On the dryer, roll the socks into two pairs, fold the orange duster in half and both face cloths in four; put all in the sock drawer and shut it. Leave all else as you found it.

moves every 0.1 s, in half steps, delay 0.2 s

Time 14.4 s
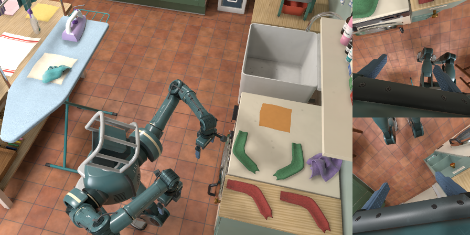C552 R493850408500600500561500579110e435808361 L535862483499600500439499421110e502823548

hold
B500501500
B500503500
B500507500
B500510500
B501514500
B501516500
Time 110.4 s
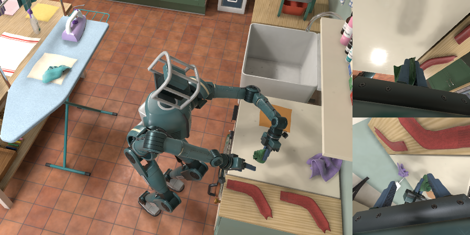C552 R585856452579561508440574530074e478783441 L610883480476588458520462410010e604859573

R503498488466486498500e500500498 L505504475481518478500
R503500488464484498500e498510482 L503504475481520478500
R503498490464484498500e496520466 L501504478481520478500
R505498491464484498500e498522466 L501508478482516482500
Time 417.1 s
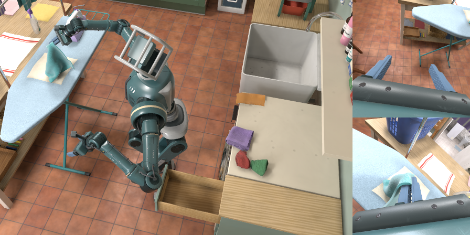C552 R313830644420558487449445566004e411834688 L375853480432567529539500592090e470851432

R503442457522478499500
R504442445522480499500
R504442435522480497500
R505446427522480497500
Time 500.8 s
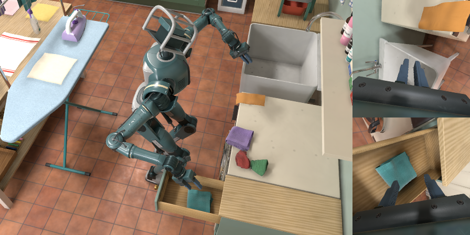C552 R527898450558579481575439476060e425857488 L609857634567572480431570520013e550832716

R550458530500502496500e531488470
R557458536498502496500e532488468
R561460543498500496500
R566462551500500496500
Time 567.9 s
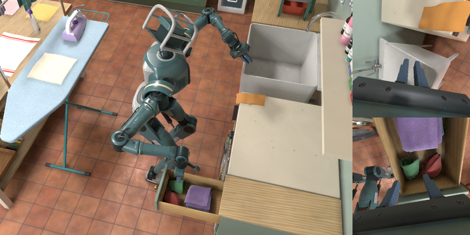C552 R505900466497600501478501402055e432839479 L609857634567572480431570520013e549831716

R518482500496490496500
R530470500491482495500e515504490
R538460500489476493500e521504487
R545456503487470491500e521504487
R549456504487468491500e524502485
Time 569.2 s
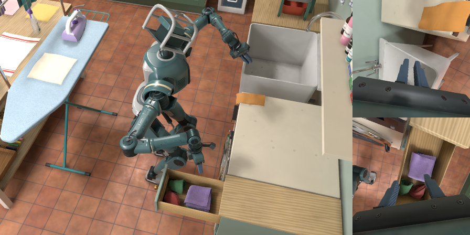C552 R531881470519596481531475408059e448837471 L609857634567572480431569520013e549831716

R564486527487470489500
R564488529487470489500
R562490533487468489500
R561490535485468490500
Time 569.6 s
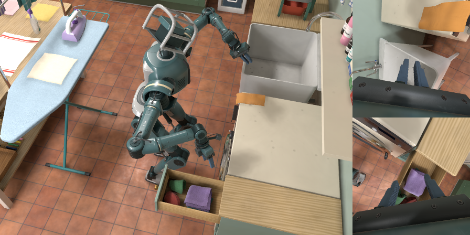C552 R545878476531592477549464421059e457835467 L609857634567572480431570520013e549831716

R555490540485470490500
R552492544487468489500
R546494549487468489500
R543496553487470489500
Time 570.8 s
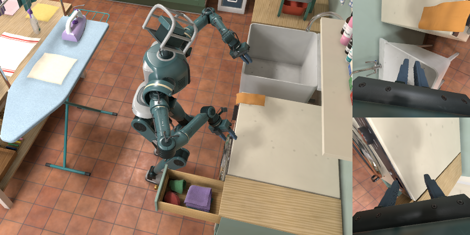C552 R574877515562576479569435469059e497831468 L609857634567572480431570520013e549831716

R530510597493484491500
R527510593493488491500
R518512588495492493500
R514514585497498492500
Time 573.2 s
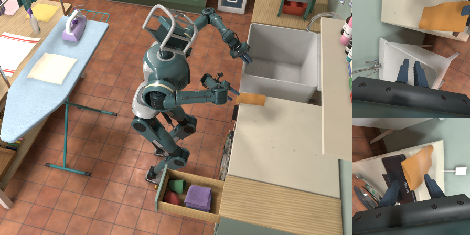C552 R591898602584550480549414488059e554834548 L609857634567572480431570520013e550832716

R506502499
hold
hold
hold
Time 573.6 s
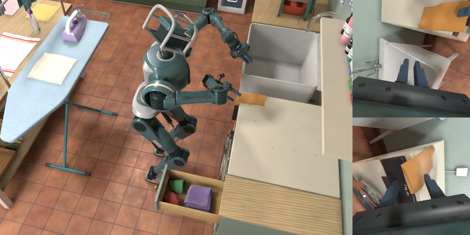C552 R593900602584550480549414488059e554835548 L609857634567572480431570520013e549832716

R500500500
R504500500498500498500
R508500499
R510500501
R512500499
R512500499500498500500
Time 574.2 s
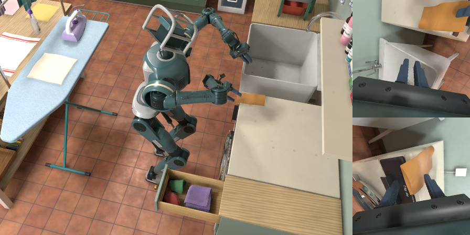C552 R594900602584550480548413489059e554835549 L609857634567572480431570520013e549832716

R512500499
R512500499
R512498497
R510496497
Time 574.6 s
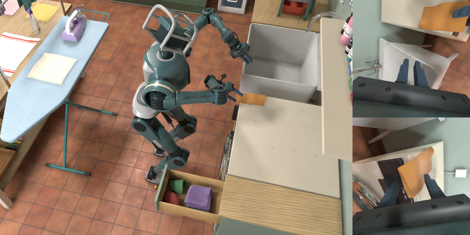C552 R597900602585550480548413489059e554834548 L609857634567572480431570520013e549832716

R510494497
R508492499
R506490499
R504488500
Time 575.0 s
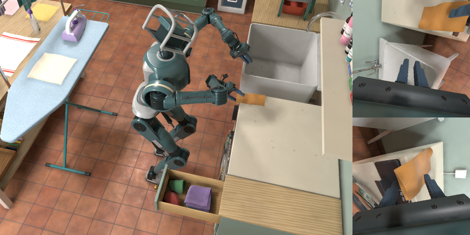C552 R599899602585550480548413489059e554833547 L609857634567572480431570520013e549832716

R504488500
R504490500
R502490500
R502488500
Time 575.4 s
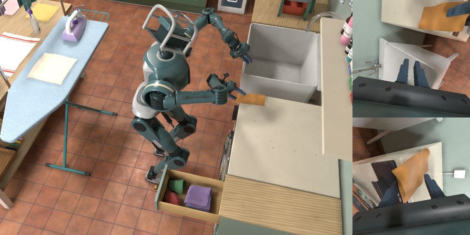C552 R600896602585550480548413489059e554832547 L609857634567572480431570520013e549832716

R504488500
R504490500
R504492500
hold
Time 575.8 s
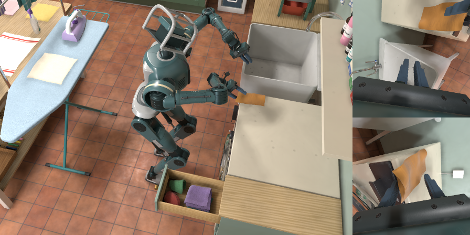C552 R600894601585550480549413489059e554830546 L609857634567572480431570520013e549832716

R502498498
hold
R500500500
R500500500500500500460
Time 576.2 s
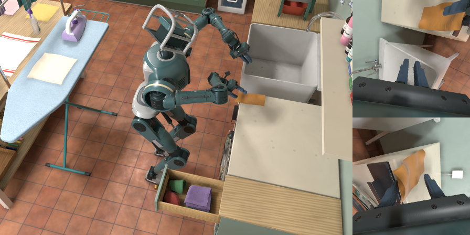C552 R601893601585550480548413489059e554830546 L609857634567572480431570520013e549832716

R500500500500500500460
R500500500500500500460
R500500500500500500460
R500500500500500500461
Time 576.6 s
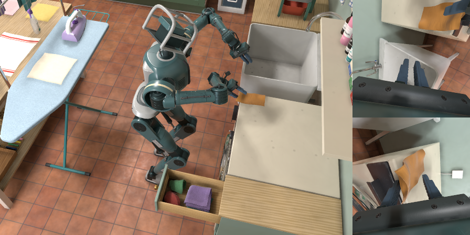C552 R601893601585550480548413489044e554830546 L609857634567572480431570520013e549832716

hold
hold
hold
hold
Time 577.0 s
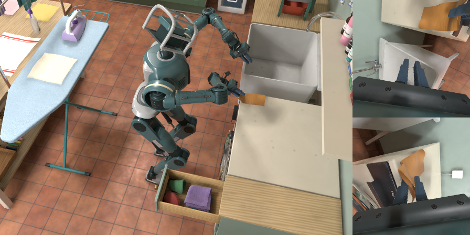C552 R601893601585550480548413489008e554830546 L609857634567572480431570520013e549832716

hold
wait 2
R500496500
R502492500
R504484500500500502500
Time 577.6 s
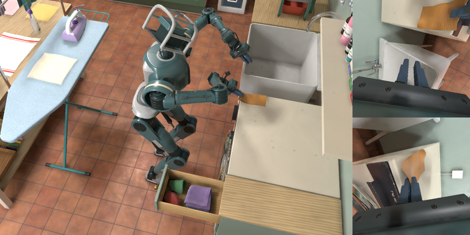C552 R601893601585550481548413489003e554830546 L609857634567572480431570520013e549832716

R506478497500500504500
R509472495502500504500
R509468495
R509466495500500504500
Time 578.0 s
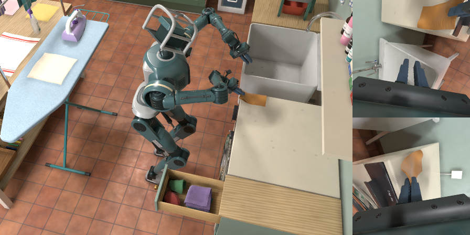C552 R602888601584551481550414489003e554827544 L609857634567572480431570520013e549832716

R511464495
R513462492500500504500
R515460490503500506500
R516458484503502506500
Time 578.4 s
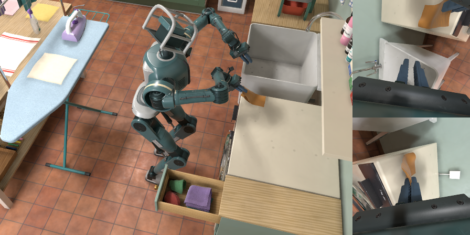C552 R604881600582554481552416488003e553822540 L609857634567572480431570520013e549832716

R516456482501502506500
R514454480501500506500
R514456478501500506500
R511454473501500506500
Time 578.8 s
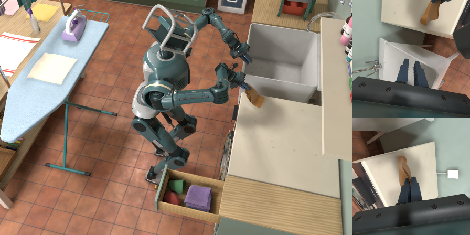C552 R608871596580558481556418487003e552817535 L609857634567572480431570520013e549832716

R510454467501500506500
R505452461503500506500
R503454455503500506500
R498460450501500506500
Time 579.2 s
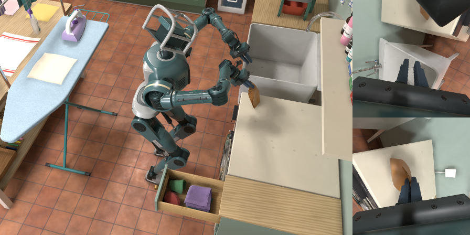C552 R610861589577561482559421486003e549812527 L609857634567572480431570520013e549832716

R496468446501500506500
R489478441501500506500
R485486437501500506500
R482490434
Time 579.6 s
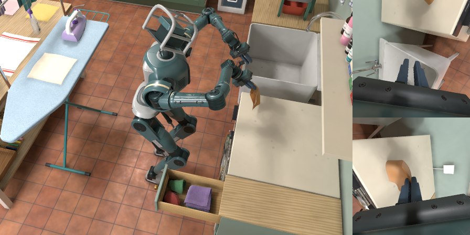C552 R608854578575564483563423486003e545808516 L609857634567572480431570520013e549832716

R481490428500502504500
R479492424500502504500
R479494422500500504500
R478496420500500504500e448500434
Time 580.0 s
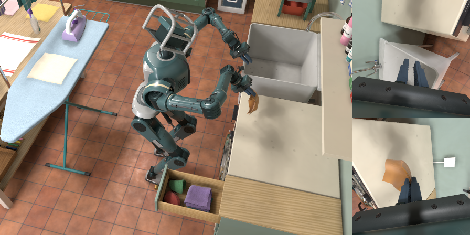C552 R604852563573566483565425485003e537808502 L609857634567572480431570520013e549832716

R478498420500500504500e444502436
R477498422e442508438
R474500420500502502500e439514441
R471498421500502502500e433514443
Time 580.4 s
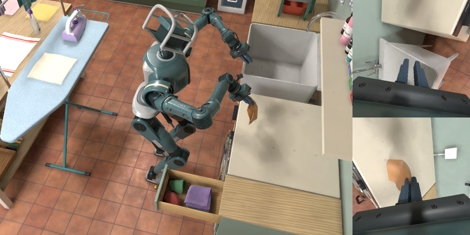C552 R600851545572568484566427485003e525809488 L609857634567572480431570520013e549831716

R469498421
R464498420500500502500
R462500420
R463500422500500502500
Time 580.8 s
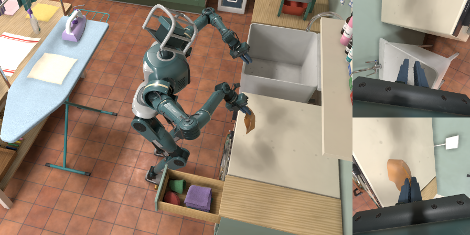C552 R593851528571569484567427484003e510813476 L609857634567572480431570520013e549832716

R463500422
R461500422
R459500426
R459500428
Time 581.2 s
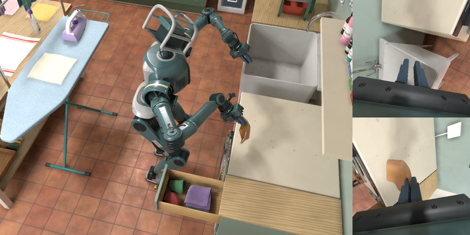C552 R585851511571569484567428484003e492820468 L609857634567572480431570520013e549832716

R457500427
R455502427
R453502429
R452502431
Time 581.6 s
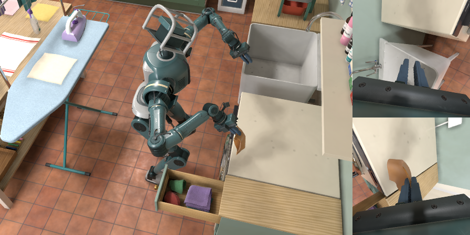C552 R576851495571569484567428484003e474828465 L609857634567572480431570520013e549832716

R452502433500502502500
R452504433
R452502435e440538517
R453504439e448538518
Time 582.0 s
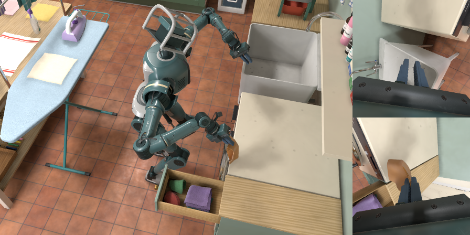C552 R566852481570569484567428484003e459836467 L609857634567572480431570520013e549832716

R455504443
R457508445498500502500
R459510446
R462512448
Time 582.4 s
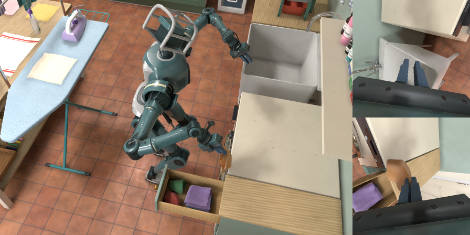C552 R556853468570569484568428484003e448843471 L609857634567572480431570520013e549831716

R462516450
R462520452e470526520
R462522454e474526519
R465522458e474524519
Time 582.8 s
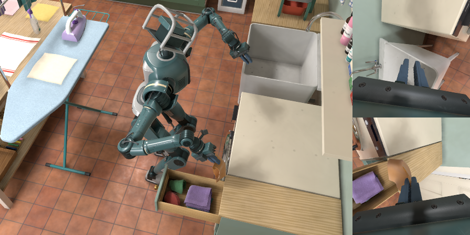C552 R548856457570569484568428485003e440848475 L609857634567572480431570520013e549831716

R469520463
R477516473
R484512482
R491506491
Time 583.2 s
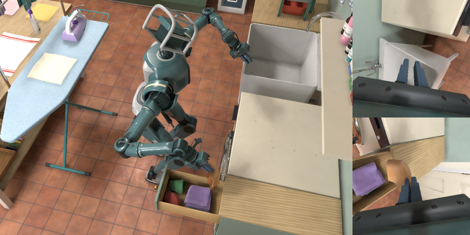C552 R541860450570569484568428485003e436851479 L609857634567572480431570520013e549831716

hold
hold
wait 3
R502508498
R504516496500498500500
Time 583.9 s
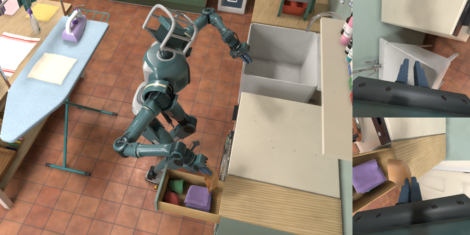C552 R540861448570569484568428485003e435852479 L609857634567572480431570520013e549831716

R505526493500496500500
R507534493500494498500
R505538493500492498500
R503540494500492498500e498510504
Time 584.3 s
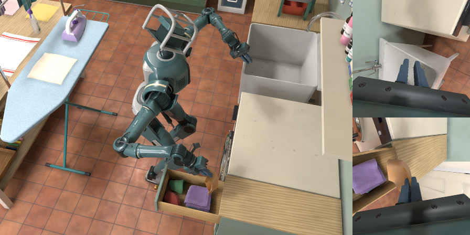C552 R541866447571569486568428487003e435852479 L609857634567572480431570520013e549831716

R504542496500494500500e496510504
R504542496500494500500e500508502
R504540496500494500500
R502540498500496498500
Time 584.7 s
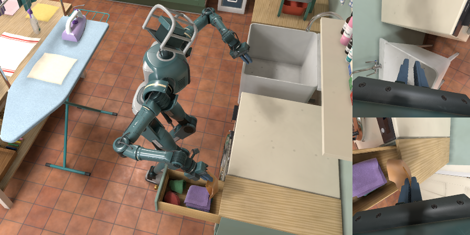C552 R542875446572568489568427490003e434854480 L609857634567572480431570520013e549832716

R500538500500496498500
R500534500500496498500
R498528500
R494522501
